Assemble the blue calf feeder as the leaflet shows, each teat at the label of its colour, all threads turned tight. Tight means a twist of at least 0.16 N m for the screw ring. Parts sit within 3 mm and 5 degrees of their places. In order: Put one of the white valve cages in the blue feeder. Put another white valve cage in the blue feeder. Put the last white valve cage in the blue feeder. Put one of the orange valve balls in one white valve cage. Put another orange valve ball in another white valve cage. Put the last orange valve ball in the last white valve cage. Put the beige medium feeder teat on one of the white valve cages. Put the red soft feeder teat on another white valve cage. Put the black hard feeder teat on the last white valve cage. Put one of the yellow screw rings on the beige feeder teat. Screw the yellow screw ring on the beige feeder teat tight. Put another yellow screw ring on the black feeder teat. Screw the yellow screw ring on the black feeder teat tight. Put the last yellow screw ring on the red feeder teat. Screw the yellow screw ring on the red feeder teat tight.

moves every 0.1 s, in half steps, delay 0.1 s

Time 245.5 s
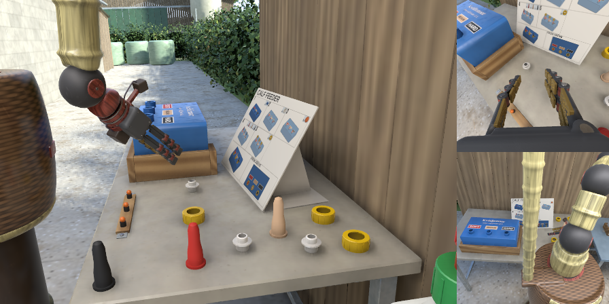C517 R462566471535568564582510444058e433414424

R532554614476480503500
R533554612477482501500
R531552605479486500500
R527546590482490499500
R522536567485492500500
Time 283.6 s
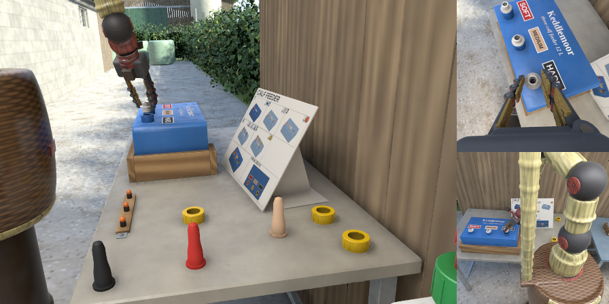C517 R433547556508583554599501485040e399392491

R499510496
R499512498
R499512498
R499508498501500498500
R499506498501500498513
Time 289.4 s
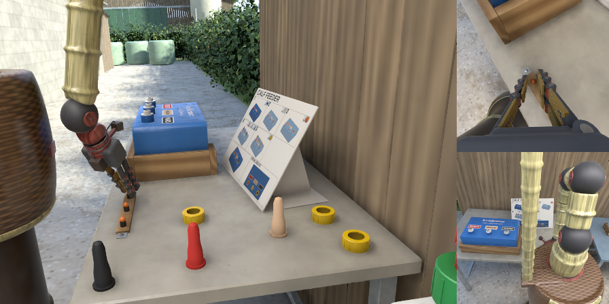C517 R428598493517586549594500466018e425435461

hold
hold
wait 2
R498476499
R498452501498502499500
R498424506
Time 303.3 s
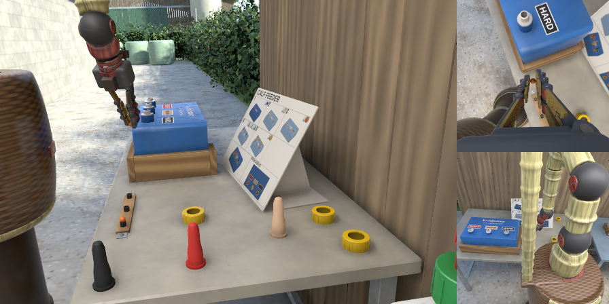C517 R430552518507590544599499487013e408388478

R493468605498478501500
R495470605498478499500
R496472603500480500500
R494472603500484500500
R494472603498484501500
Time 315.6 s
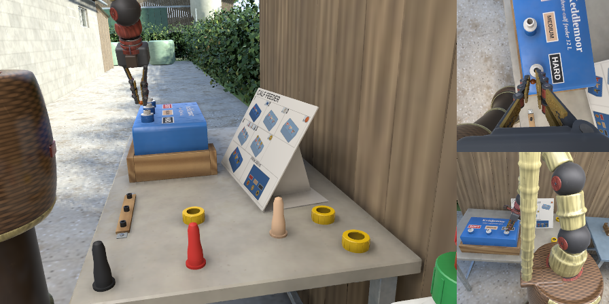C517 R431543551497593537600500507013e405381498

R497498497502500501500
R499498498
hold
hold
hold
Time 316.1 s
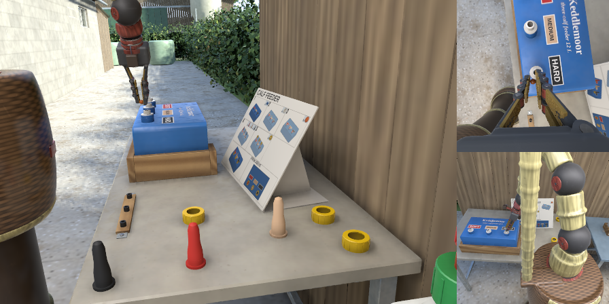C517 R431542551497593537600500508013e405381498

R497496495
R496496493
hold
hold
hold
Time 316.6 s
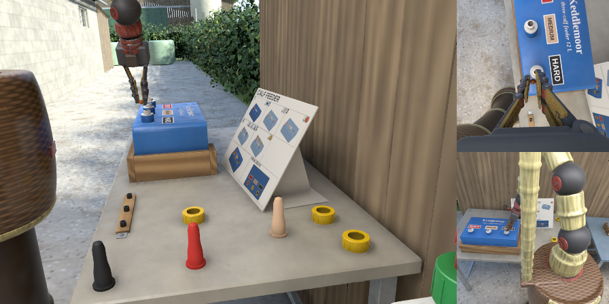C517 R431542551497593537600500508013e405381498

hold
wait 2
R503504509
R508510523
R510518530
R508522528
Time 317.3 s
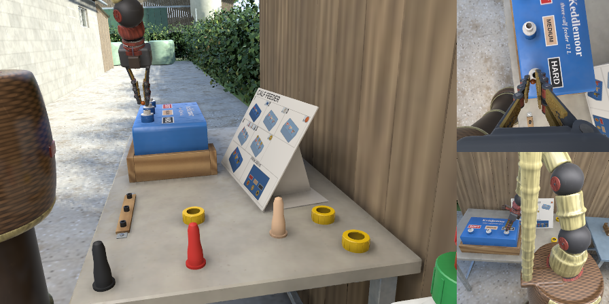C517 R432544554497593537600500508013e406382500

R506518516
R501510502501500498511
hold
R497498495
hold
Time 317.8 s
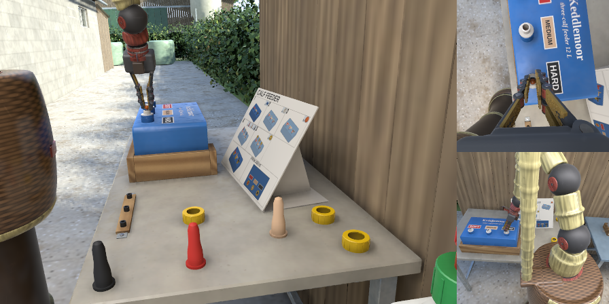C517 R433548557497593537600500508013e408386504

hold
hold
hold
hold
R504492487502504501520
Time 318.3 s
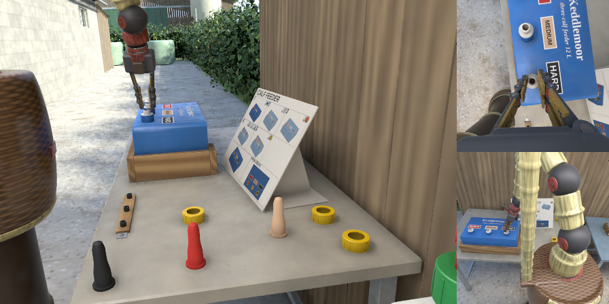C517 R433548558497593537600500508024e408386504

R516488476502508501500
R536490448504516501500
R556498425504524499500e537502461
R572508407504530499500
R580514401504534499500
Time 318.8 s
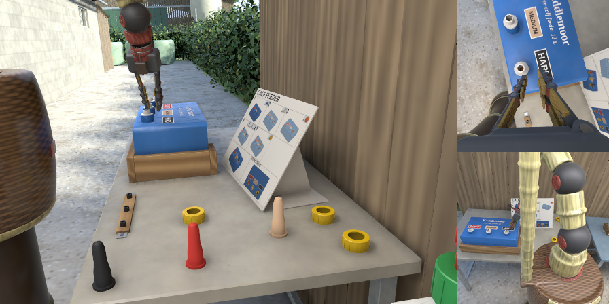C517 R442547546502592540600500494029e411385497

R583516398504536499500
R581516397505536497500
R581518397505536497500
R581520397505536497500
R584522396503536497500
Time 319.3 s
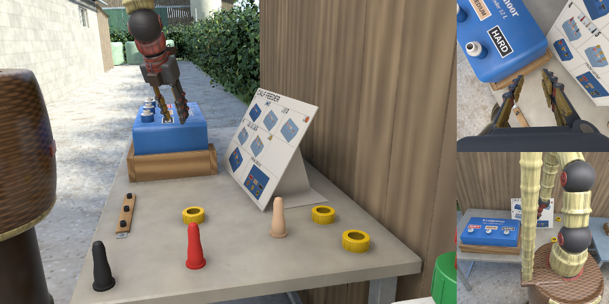C517 R464552519515590542593501464044e423390480

R584522396504536495500
R581522397504536495500
R581520397504534495500
R583520398501532496500
R584520396501532496500e540538443
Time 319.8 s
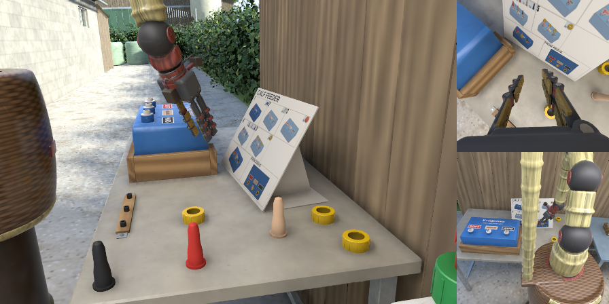C517 R485559492530587539578501437044e432398462

R586522396502532494500e540540443
R583522398504532495500e538540443
R583522398502530494500e536542444
R583520398502528494500
R583524400502526494500
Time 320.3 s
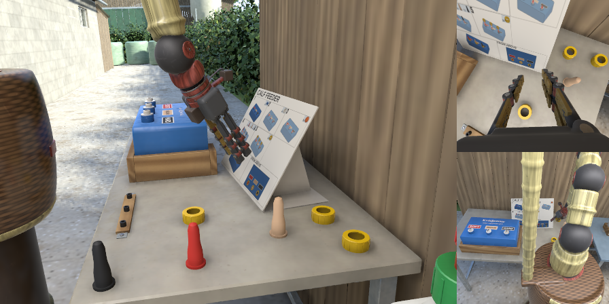C517 R507565465542585531558501419044e441407446

R582524401502526494500
R573524411500524494500
R560520426500518494500
R542518450499514496500
R526514470
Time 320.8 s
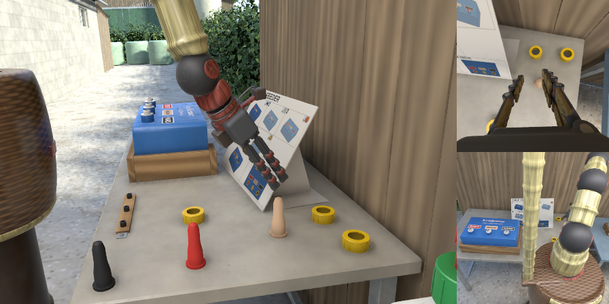C517 R525572441551583524542501409044e448418433

R512506489499504498500
hold
hold
hold
hold
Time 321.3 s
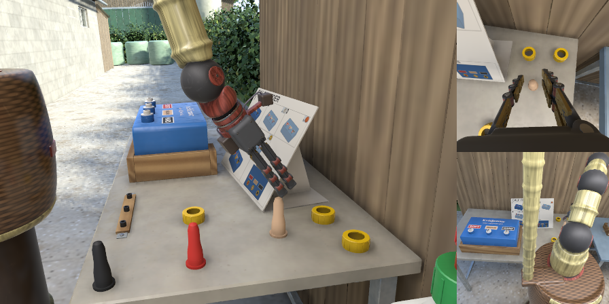C517 R527574438553582523539500408044e449421431

hold
hold
R498496506
hold
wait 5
R496516501
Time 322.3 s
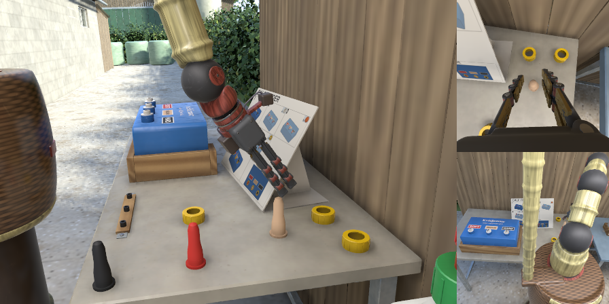C517 R528574439553582522539500408044e449421431

R496536501
R495552503
R498550501
R498540501
R496524501
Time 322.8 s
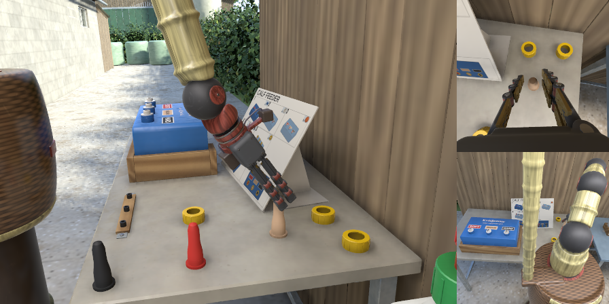C517 R528584439552582523539500408044e452430431

hold
R496498501
hold
R498498501500500500473
hold
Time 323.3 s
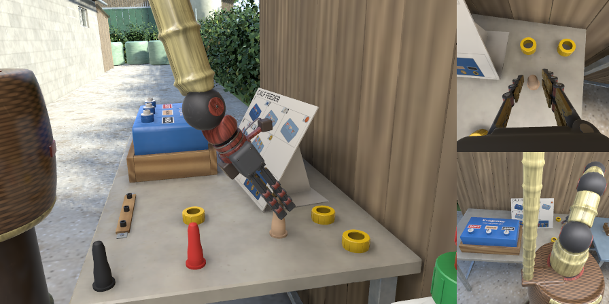C517 R527588439553582523539500408044e452433431

hold
hold
hold
hold
hold
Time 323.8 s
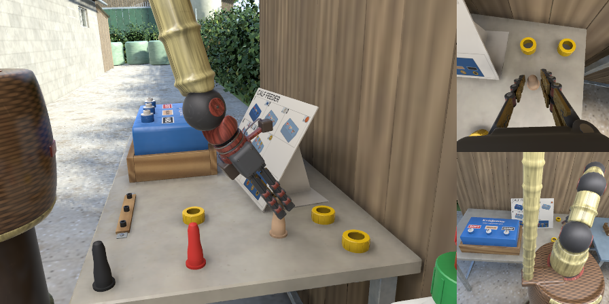C517 R527588439552582523539500408034e452433431

hold
hold
hold
hold
hold
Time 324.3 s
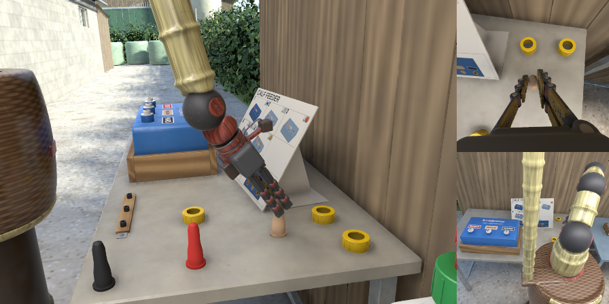C517 R527588439552582523539500408021e452433431

R493476510
R483454520500496500500
R468436543500492500500
R452432563500488500500
R439432584500484500500
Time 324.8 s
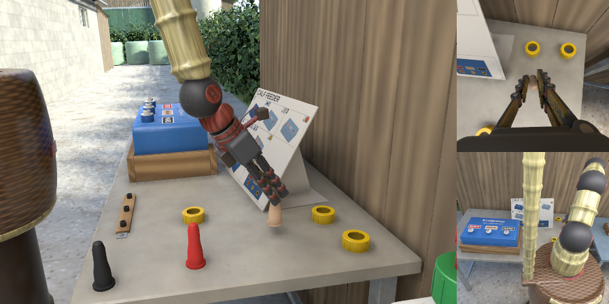C517 R525580443552582524541500409020e450426433

R431434596500480500500
R427440603502478501500
R425444603502478501500
R425448605502476501500
R424452607502474501500
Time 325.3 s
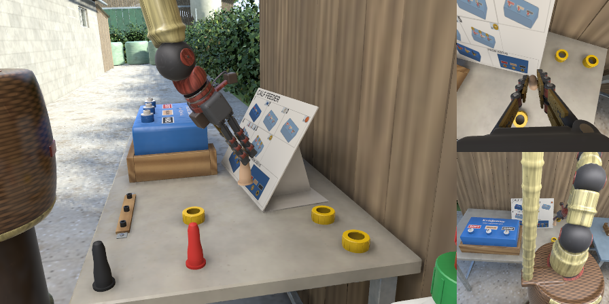C517 R508564467548582531555499417020e440409447

R424452607502474501500
R422454606501474502500
R422454606501472502500
R424452607502472501500
R424452607502470501500
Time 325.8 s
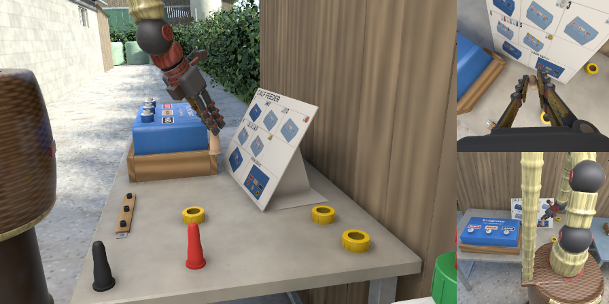C517 R489553495539582541573499431020e428396461

R423454604502470501500
R423454604502470501500
R423454604502470501500
R423452604501468502500
R423454604501468502500
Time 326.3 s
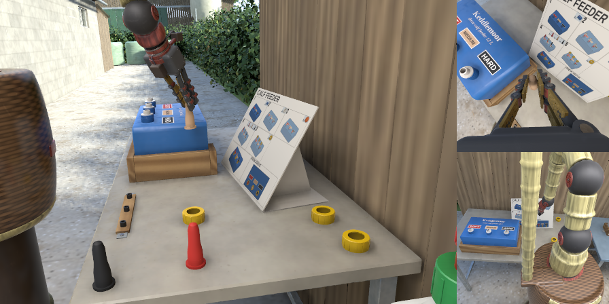C517 R470541523528582549587499452020e415386474

R425454603504470501500
R423456604504470501500
R421456603501470502500
R423458604501470502500
R422462606502470501500
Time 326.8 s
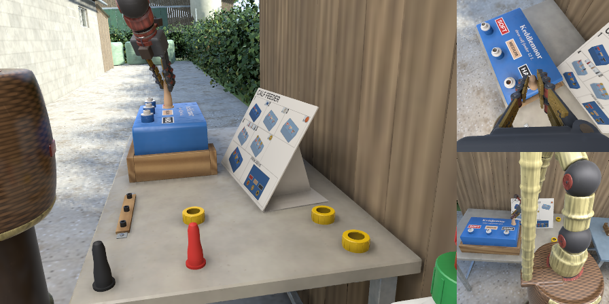C517 R450530550514582555597500476020e404379485

R423470604502472501500
R431484590502476501500
R447496572502482501500
R468506545502488501500
R483510520
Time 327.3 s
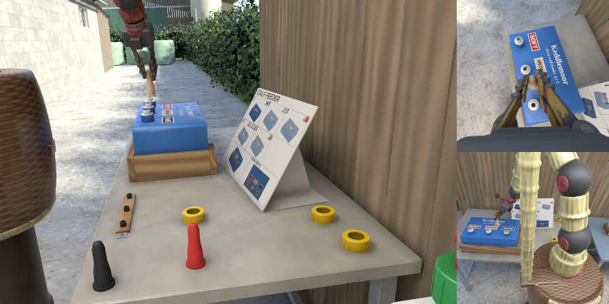C517 R433525575502583556600499498020e397377497

R495508503502498501500
R499500498
hold
hold
hold
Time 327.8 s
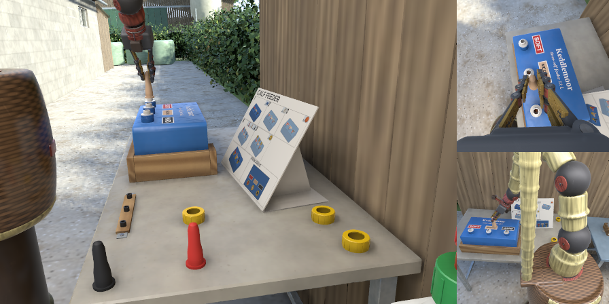C517 R431527578500582557600500501020e397379499

hold
R499496496
R500496494
R498496493
Re515500513
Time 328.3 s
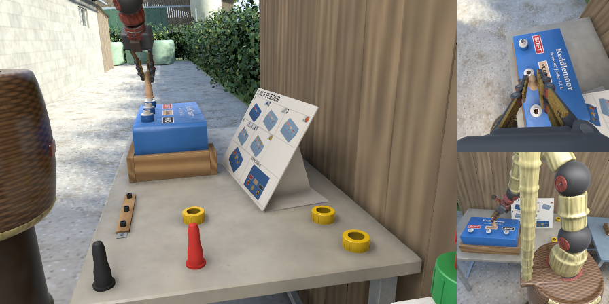C517 R431527578500582557600500501020e397379499

hold
hold
hold
hold
hold
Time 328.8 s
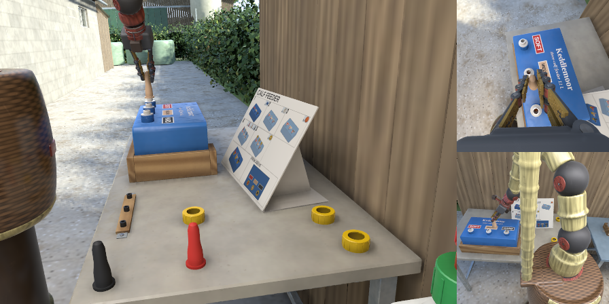C517 R431527578500582557600500501020e397378499

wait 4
R494498505
R492500514
R488506526
R486508531
R486510533
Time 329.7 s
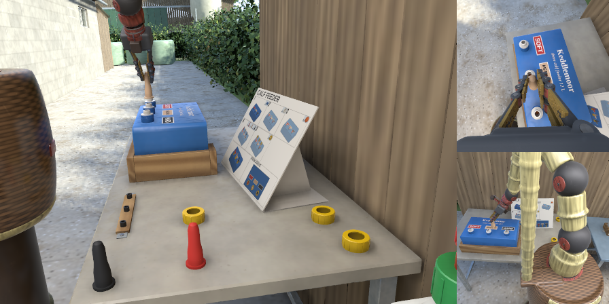C517 R430528581500582557600500501020e397380502

R486512531
R487512528
R489510522
R493508510
R496506501
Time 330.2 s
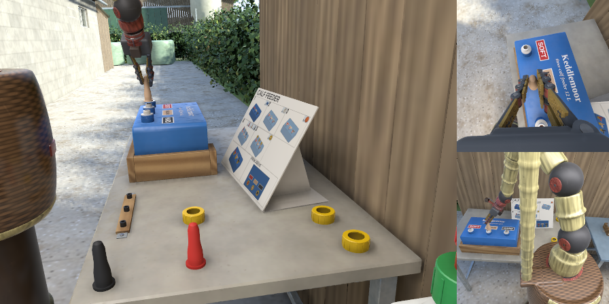C517 R427532590500582557600500501020e396384508

R499504496
R499504496
hold
R499500498500500500510
R498498499500500500503
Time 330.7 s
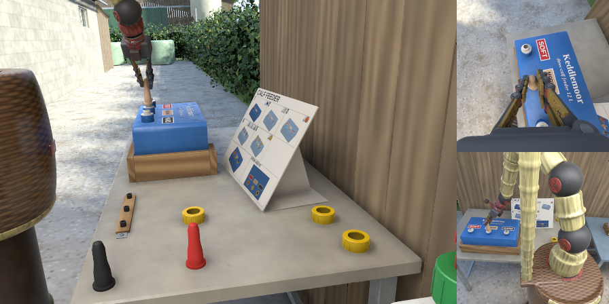C517 R427534590500582557600500501020e397385509

R499498498
hold
R499500498
R499500498
R497502497
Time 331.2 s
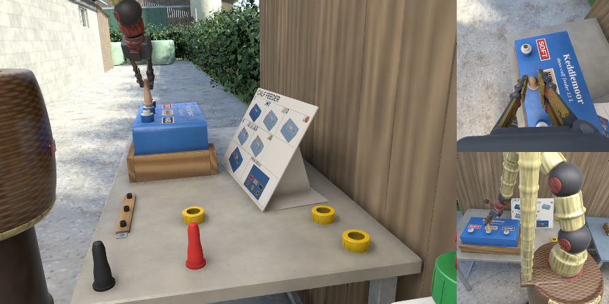C517 R427534590500582557600500501023e397386509

R497504497
R497506497
R497508497
R499510498500500500510
hold
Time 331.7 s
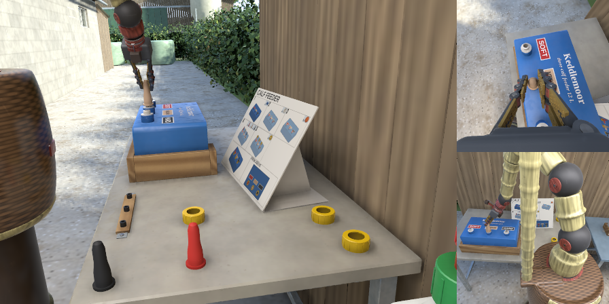C517 R427536590500582557600500501024e398387510

hold
R497496495
hold
hold
hold
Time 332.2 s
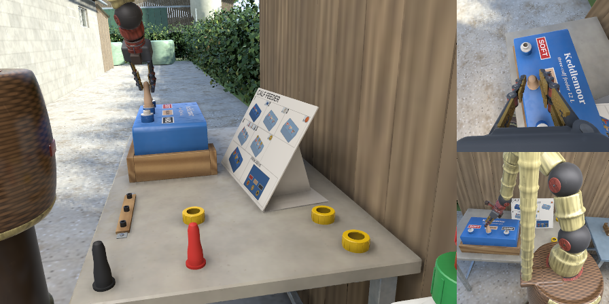C517 R427537590500582557600500501034e398388510

hold
hold
hold
R499476489500500500510
R505458476500502500500
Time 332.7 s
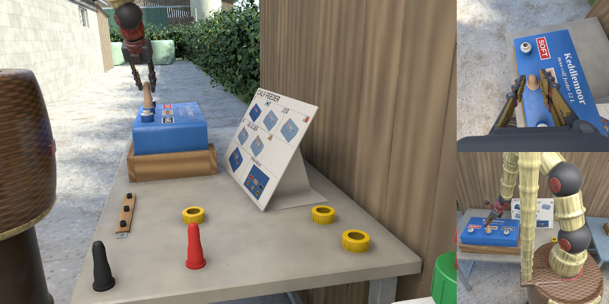C517 R427537590500582557600500501034e398388510

R516458446500506500500
R524480413500510500500e513476458
R533502391500514500500e526490456
R536520379500514500500e533500460
R538530376498516501500e536508458
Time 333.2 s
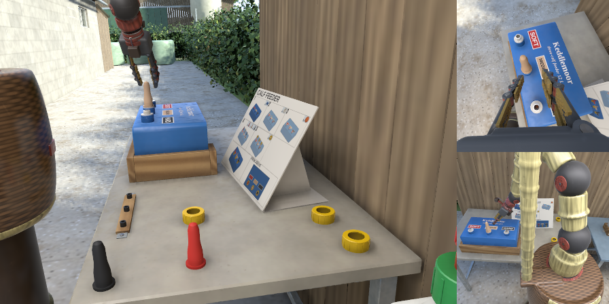C517 R433532571504582557600500493044e398380499

R539528378498518499500
R537528377498520499500
R538526376498520499500
R538528376498522499500
R538530376498524499500
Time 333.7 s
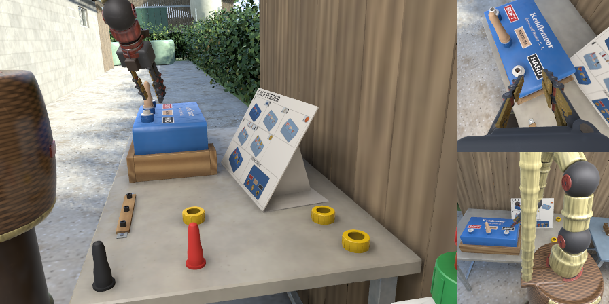C517 R443540539513582555597500477044e407382485

R540528376498526499500
R539528376498526499500
R539528376498528499500
R539528376498528499500
R540528374496530501500
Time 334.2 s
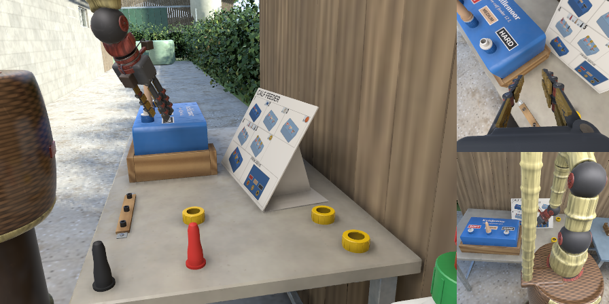C517 R453548507525583551589501455044e416388468

R540528374496530501500
R541528377498530499500
R541528377498530499500
R540530374498530499500e531528426
R540528374496530501500
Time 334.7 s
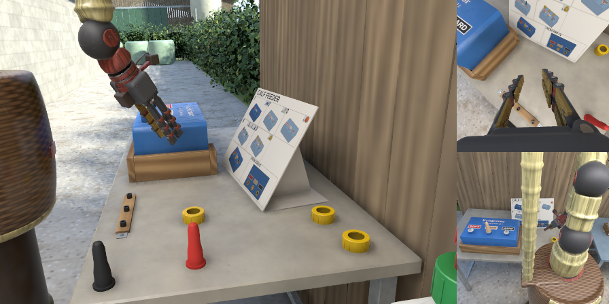C517 R463556475536583542575501434044e423394448

R542530375496530501500
R541530377498530499500
R539528376498528499500
R539528376498526501500
R540528376496526501500
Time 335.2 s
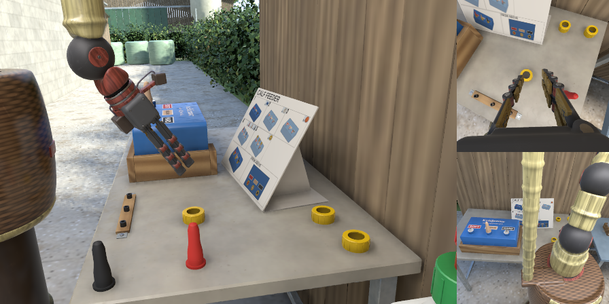C517 R473564442545583532556501417044e427402427

R538528380496524501500
R537526392498520499500
R531526411498516499500
R520526439498512501500
R513522464
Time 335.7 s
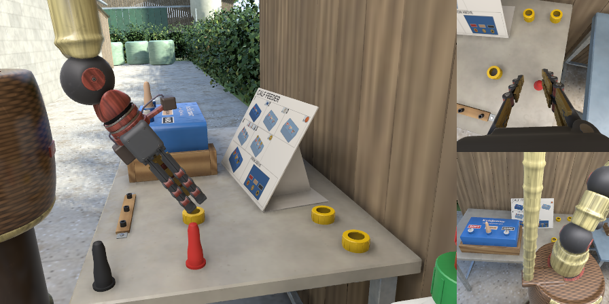C517 R481572414549584523541501409044e429410410

R504512487498504499500
hold
R498496501
R498496499498500499500
hold
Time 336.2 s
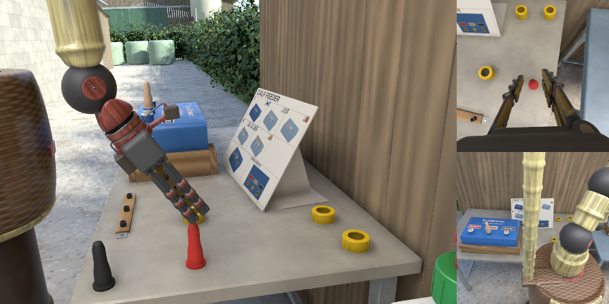C517 R482574411549584521539501408044e430414407

hold
hold
hold
R498496506
R498496508
hold
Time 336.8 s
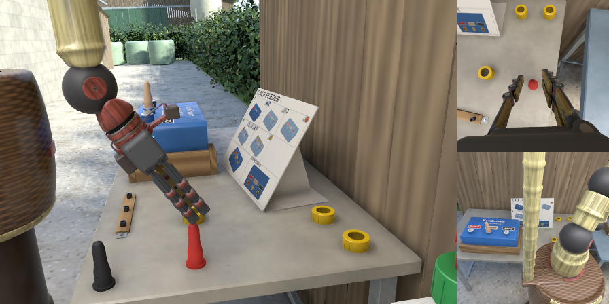C517 R483574412549584521539500408044e430414407

hold
hold
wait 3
R498514501
R496534501
R496550501
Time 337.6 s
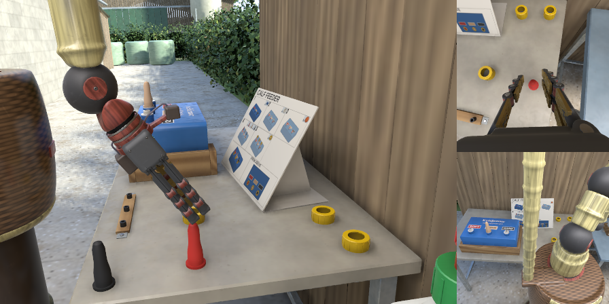C517 R483575412549584521539500408044e430415407

R496550501
R496538501e519542491
R496522501e514526494
R498508501e509514498
Re504508501
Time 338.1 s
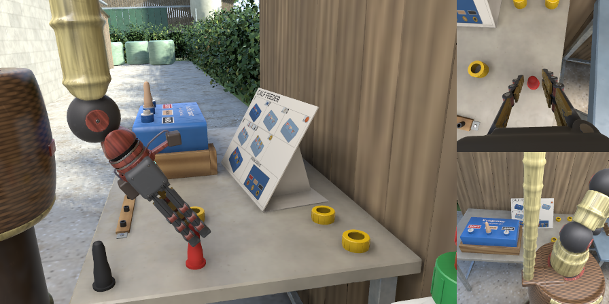C517 R482587412549584521539501408044e434425405

hold
R498496501500500500473
hold
hold
hold
hold
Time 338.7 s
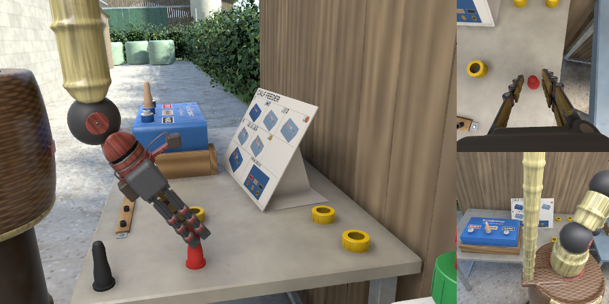C517 R482587412549584521539501408044e434426405

hold
hold
hold
hold
hold
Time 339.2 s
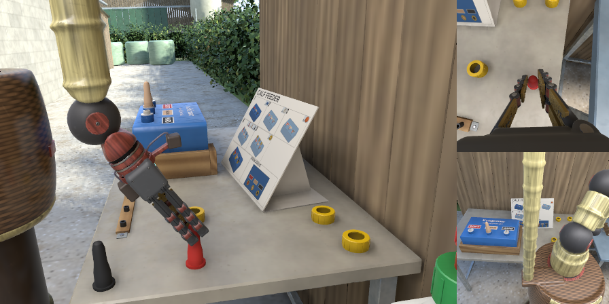C517 R482587412549584521539500408023e434426405

hold
hold
R496476507
R493452517500498500500
R487432538500494500500
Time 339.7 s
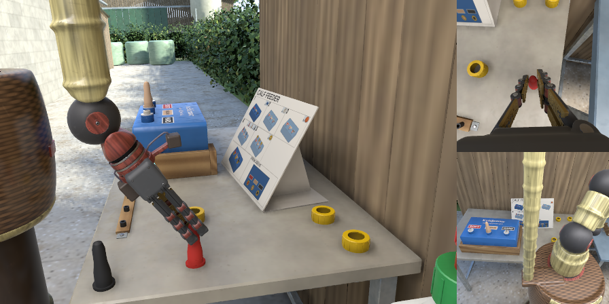C517 R482586412549584521539501408020e434425405

R479426563500488500500
R472428586500484500500
R469434603500480500500
R466442613502476501500
R463448616502474501500
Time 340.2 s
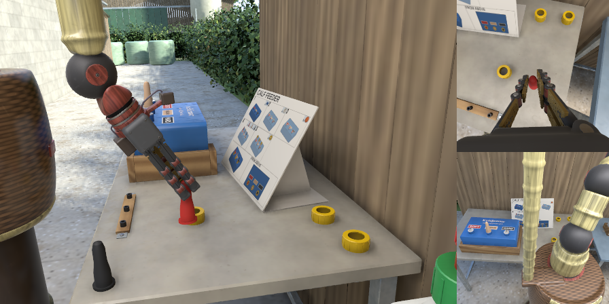C517 R477569429547585525548499412020e429407419

R462450618502474499500
R462450618502472499500
R462450618502472501500
R462452618502470501500
R464452619502470501500
